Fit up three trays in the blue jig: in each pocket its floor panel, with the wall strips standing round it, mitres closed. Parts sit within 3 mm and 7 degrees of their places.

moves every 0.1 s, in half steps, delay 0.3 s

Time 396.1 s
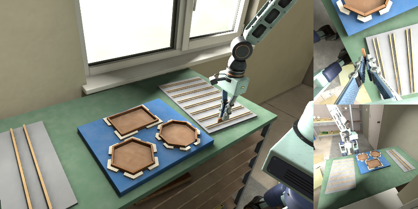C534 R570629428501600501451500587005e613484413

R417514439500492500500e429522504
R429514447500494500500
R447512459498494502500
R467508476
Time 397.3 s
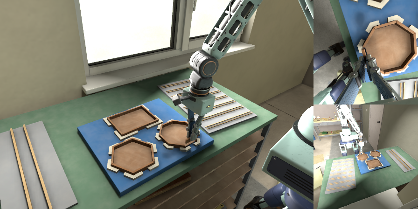C534 R537634403501600500441500581005e584491413

R496518503
R496516503
R500510500500500502500
hold
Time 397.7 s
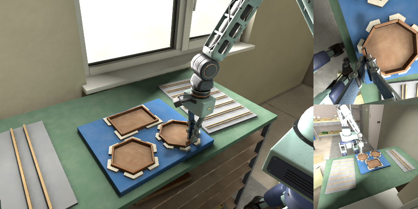C534 R537637403500600499441500581005e583492414

R502502498
R500506498
R500508500
R500506502
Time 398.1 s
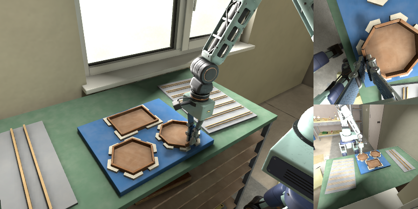C534 R537639404499600500441500581005e581493414

hold
hold
R500500502500500500511
hold
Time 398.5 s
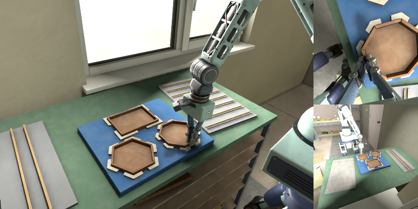C534 R537640404499600499441500581005e580494415

hold
hold
R500498500
R500490500
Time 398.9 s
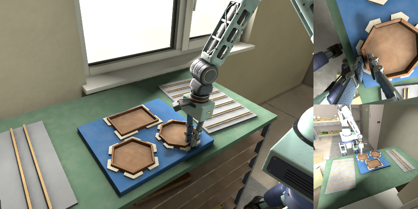C534 R537640404499600499441500581017e580494415

R500478500
R502466502
R510456510500500500540
R521448524500500500540
R537446542500500500540
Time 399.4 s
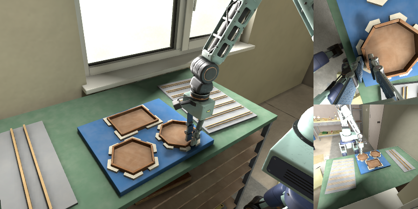C534 R537638404499600500441500581017e582493414

R552444559500500500540
R560444570500500500540e597476493
R566442577498500498540e595480488
R565446575498500498540e582482480
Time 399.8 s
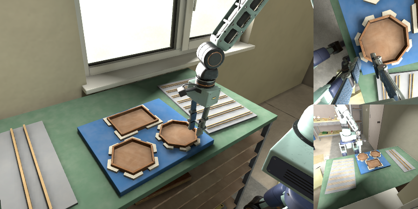C534 R542627409499600500441499581037e594486412

R558452566500500500540e567486477
R547460554502500500540
R532474537500500500540
R516488521500500498540
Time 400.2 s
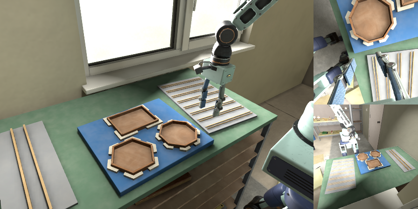C534 R555614425499600499441500581062e614481408

R508496509500500498538
hold
hold
hold
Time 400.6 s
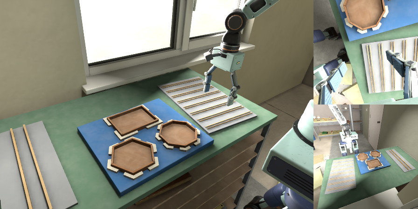C534 R563608433499600499441500581115e622479405

hold
hold
hold
hold
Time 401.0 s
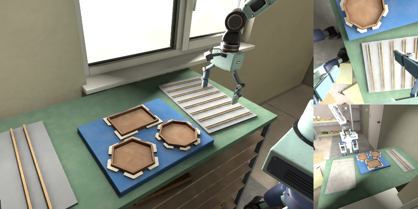C534 R563608434499600499441500581138e622479405

hold
hold
hold
hold
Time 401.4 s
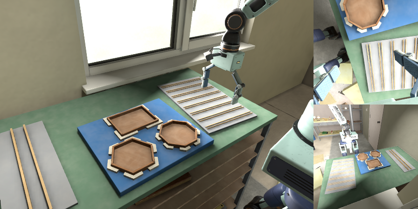C534 R563608434499600499441500581138e622479405

hold
hold
hold
hold
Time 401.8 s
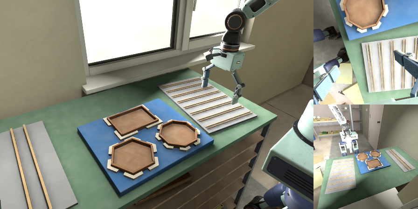C534 R563608434499600499441500581138e622479405

done
